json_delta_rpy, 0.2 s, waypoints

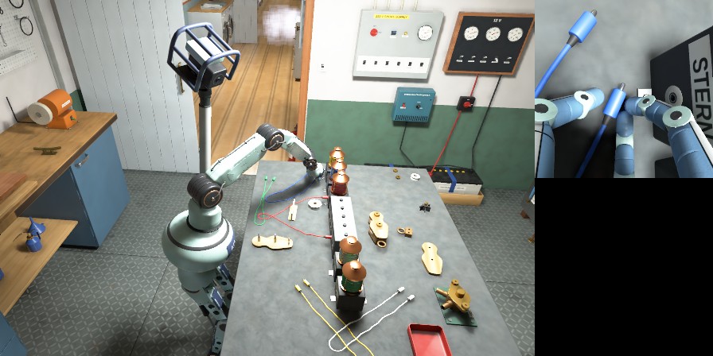R 511 546 16, 30 50 -81, 89 -46 5, 17, tips 0 -31 147, 9 5 147, -7 5 145. Base. Camera 352 -1206 1196, -7 82 -57, 100 9 1

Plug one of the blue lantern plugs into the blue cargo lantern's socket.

{"arm": {"position": {"x": 0.1, "y": 0.0, "z": -5.6}, "rotation": {"roll": -0.2, "pitch": 0.0, "yaw": 0.0}, "grip": 0.00, "thumb": {"thumb_x": 0.0, "thumb_y": 5.0, "thumb_z": -0.1}, "index": {"index_x": -3.9, "index_y": -2.0, "index_z": 0.0}, "middle": {"middle_x": 2.6, "middle_y": -2.4, "middle_z": 1.1}}, "base": {"forward": -0.1, "left": -0.1, "turn_left": 0.0}}
